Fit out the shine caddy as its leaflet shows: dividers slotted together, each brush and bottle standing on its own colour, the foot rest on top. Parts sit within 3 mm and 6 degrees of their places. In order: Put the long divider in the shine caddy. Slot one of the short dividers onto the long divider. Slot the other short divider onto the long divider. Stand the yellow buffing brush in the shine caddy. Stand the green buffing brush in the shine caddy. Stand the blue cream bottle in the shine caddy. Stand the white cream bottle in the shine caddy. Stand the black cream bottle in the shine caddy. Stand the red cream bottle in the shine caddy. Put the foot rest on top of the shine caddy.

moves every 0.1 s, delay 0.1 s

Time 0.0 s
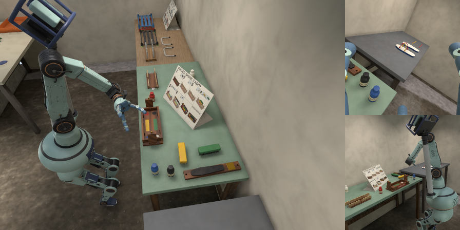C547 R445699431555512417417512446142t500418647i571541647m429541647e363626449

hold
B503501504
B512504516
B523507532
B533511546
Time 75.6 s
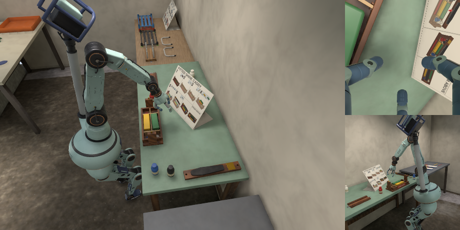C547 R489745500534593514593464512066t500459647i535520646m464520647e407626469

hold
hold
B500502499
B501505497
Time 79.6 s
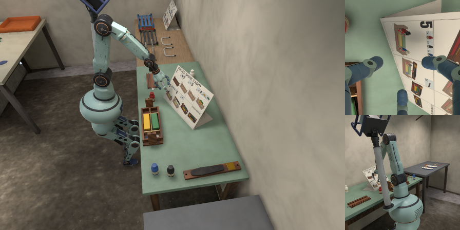C547 R483745555537593501591464479066t500459647i535520646m464520647e396626554

R493495468498505499500t500505500i496498501m505498500
R488493454498507499500t500505500i496498500m505498500
R484492448498509498500t500501500i499499500m502499500
R478493446497510499500t500507498i491495497m509495497
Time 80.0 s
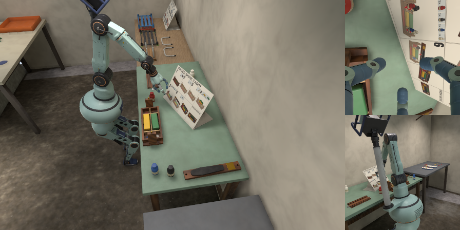C547 R480743540539592496588462473057t500464647i532519647m469518647e393625553

R473495445496510500500t500502500i498498500m502499500
R469496446496510500500t500506499i493496498m507496498
R467496446495510500500t500499501i502501501m497501501
R471497445495510501500
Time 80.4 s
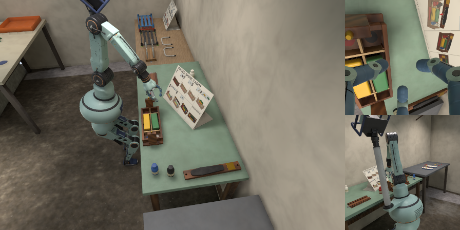C547 R468740517539591487583459462046t500468646i527515645m474515646e386624554

R477498442495510501500
R481498441495510501500
R481498440495511501500
R487499439496511500500
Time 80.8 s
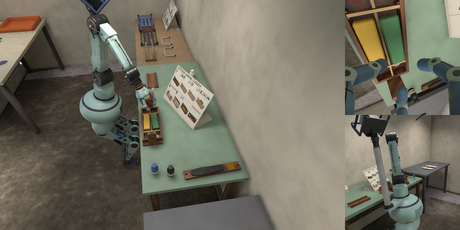C547 R459738492536590476577457453051t500467647i529517646m471517646e388624554

R495500438497511500500
R503500438498511500500
R508500438498511499500
R512500438498510498500
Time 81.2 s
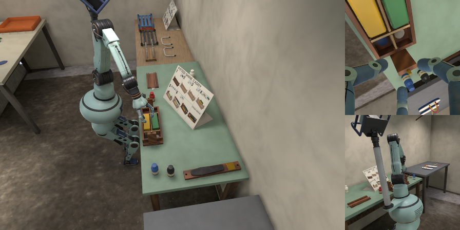C547 R458738465532589468569455443051t500467647i529517646m470517646e397627543

R514500438498509498500
R515501438498509498500
R515502439498509498500
R515503440498509497500
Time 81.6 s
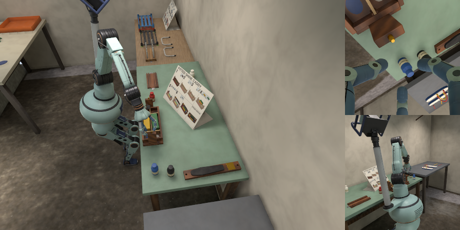C547 R464738438530588463559453435051t500467647i529517646m470517646e406633527

R513506444499508497500
R511511451499507498500
R509518460499505498500
R507524475499503499500
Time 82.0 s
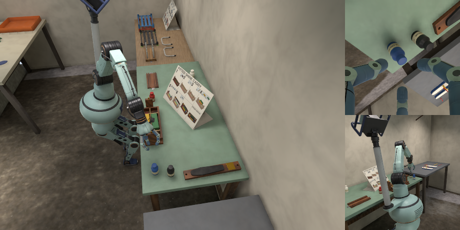C547 R469742416528587460550451429051t500467647i529517646m470517646e413643510

R504525488
R502516496499501499500
hold
hold
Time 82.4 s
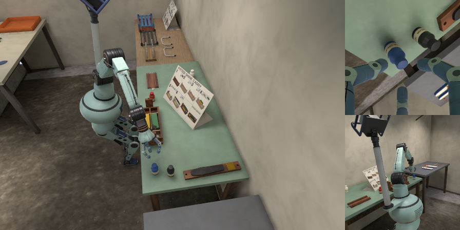C547 R470750411528587458548450428051t500467647i529517646m470517646e417650503

hold
R500511491
R500522482
R501528479
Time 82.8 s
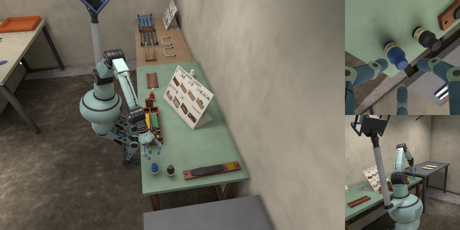C547 R470753409528586458548450428051t500467647i529517646m470517646e417651502

R502527481
R504523486500500500500
R504519489
R503511494
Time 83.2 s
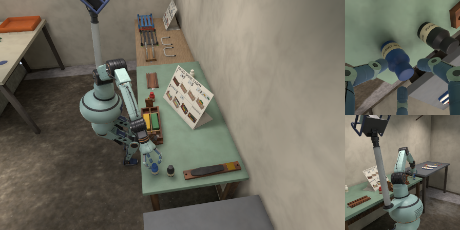C547 R471764401528587459548450428051t500467647i529517646m470517646e420661493

R501504498
hold
hold
Rt500512500i490494500m510495500
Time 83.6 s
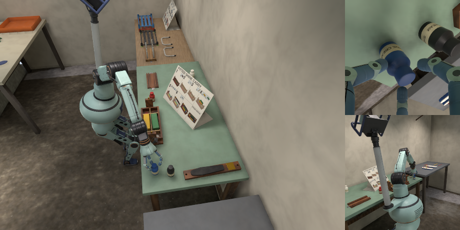C547 R472766400528587459548450428051t500467647i529517646m470517646e421664492

hold
Rt500513500i490494500m511494500
Rt500503499i496498499m504498499
Rt500509496i489494495m512493495
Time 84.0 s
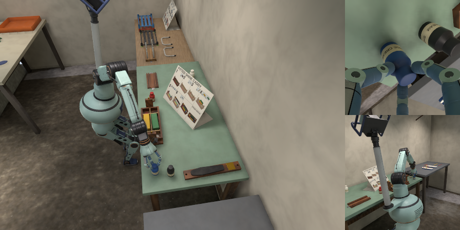C547 R472766400528587459548450428031t500479647i521512647m479512647e421664492

Rt500516492i479488488m521488488
Rt500520489i475486484m526485484
Rt500515492i475487485
R499493501
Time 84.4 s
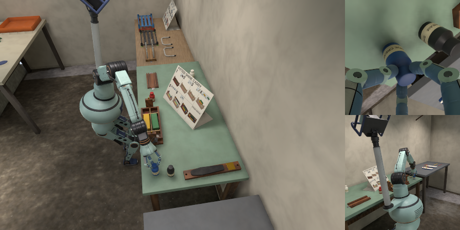C547 R472766400528587459548450428023t500485644i519509645m480510646e421663492

R497478505
R492467515500499501500i475489486m525488485
R484465530501498501500
R478466541502498502500
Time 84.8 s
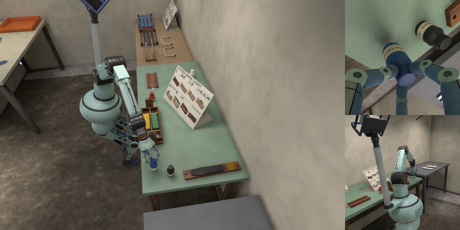C547 R469756405528587459549450428023t500484644i519509645m480510646e419658496

R475468546503498502500
R474472548503498502500
R473476550503498502500
R472482551503498503500
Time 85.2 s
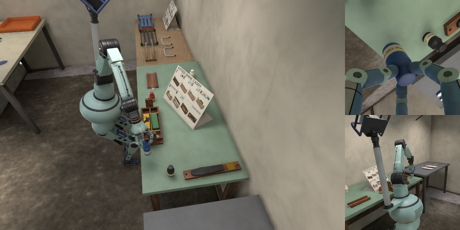C547 R458743424527588462552453429023t500484644i519509645m480510646e410641512

R470486553503498503500i475490486m526489485
R470490554503498502500
R470493554504498502500
R470495554504498502500
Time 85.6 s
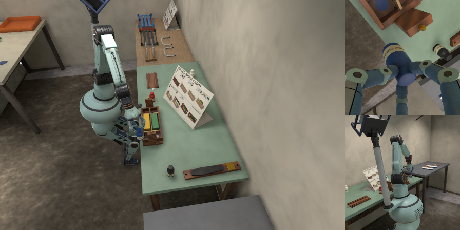C547 R445737447526590466556457429023t500484644i519509645m481510646e401630531

R470496554503497502500
R480498549503497503500i474491486
R497502541504497503500
R516508521505497503500
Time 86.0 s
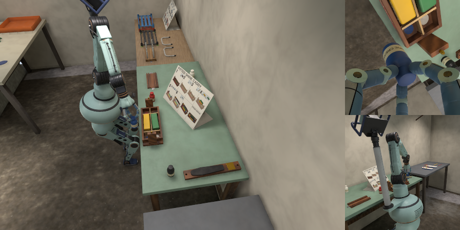C547 R435736469524592470560461430023t500485644i519509645m480510646e390625549

R533515495504497503500
R540520479504497502500
R537522476503498501500
R527522481501498501500
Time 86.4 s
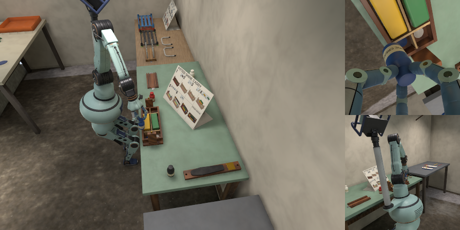C547 R449743467522595476564468430023t500485644i519509645m480510646e397627542

R516523489
R509519494
R503509497500500499500i474491485m527490484
hold
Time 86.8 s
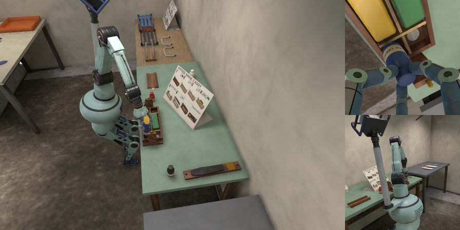C547 R455751463521595477565469431023t500485644i519509645m480510646e406632531

hold
Rt500512494i473492485
R501503500499500498500
R502509499496499493500
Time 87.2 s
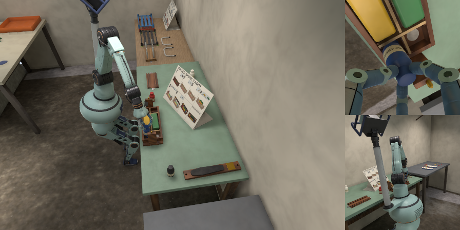C547 R455752462522595477565468431023t500485644i519509645m481510646e406632531

R500514499494500493500
R498518499
R499519500499500499500
R501516500
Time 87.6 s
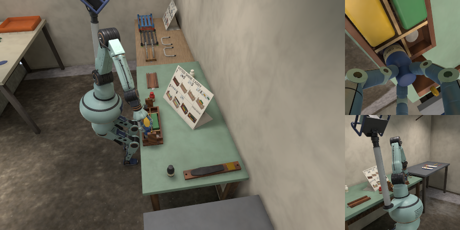C547 R455758462528592472563460433023t500485644i519510645m481510646e408633529

R501510500
R500504500
hold
hold
